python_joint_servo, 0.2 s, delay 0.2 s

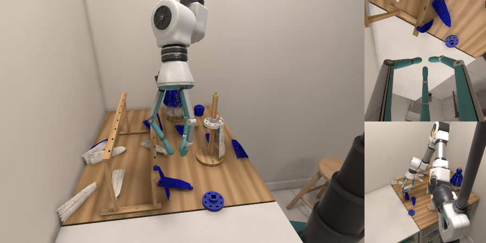R joints 28 129 -103 125 20 9 -39, 177 -582 218, 37 10 -92, -20 98 2, 21, tips 0 -17 199, 15 8 200, -15 8 200. Torso joints 534. Base. Camera 567 -524 518, -86 -11 -49, -13 99 1
arm.servo_j([0.496, 2.246, -1.801, 2.185, 0.357, 0.161, -0.686])
arm.gripper.move(0.021)
arm.move_thumb(0.000, -0.017, 0.199)
arm.move_index(0.015, 0.008, 0.200)
arm.move_middle(-0.015, 0.008, 0.200)
torso.move(0.534)
base.move(0.000, 0.000, 0.000)

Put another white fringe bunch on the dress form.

arm.servo_j([0.499, 2.240, -1.809, 2.168, 0.360, 0.177, -0.690])
arm.move_middle(-0.015, 0.009, 0.200)
base.move(-0.025, -0.011, 0.019)
